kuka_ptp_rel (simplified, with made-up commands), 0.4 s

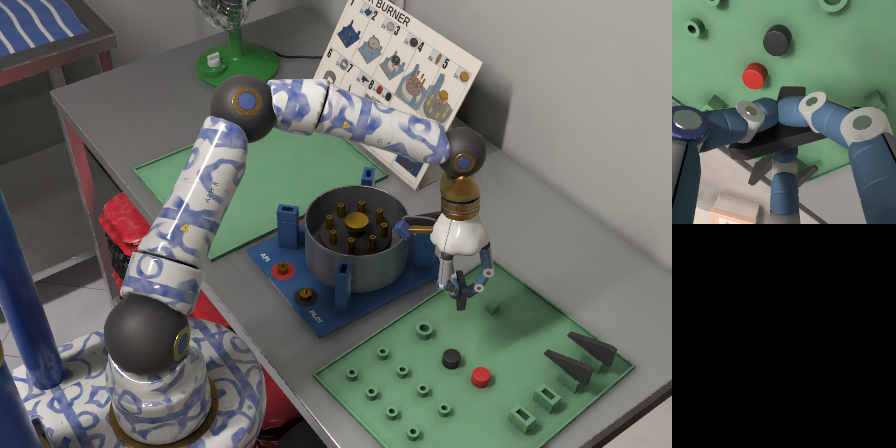R joints -36 54 -67 90 39 67 -53, 552 -92 154, -6 -20 -98, 95 29 -12, 5, tips 0 -11 143, 7 -1 143, -13 8 146. Torso joints 583. Base. Camera -149 -734 1175, 42 59 -69, 82 -58 0

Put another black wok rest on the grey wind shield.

PTP_REL {A1 -13.35, A2 2.97, A3 -7.30, A4 1.88, A5 3.50, A6 7.99, A7 28.63}
GRIP(0.0)
SET_index({index_x -0.7, index_y 0.5, index_z 1.3})
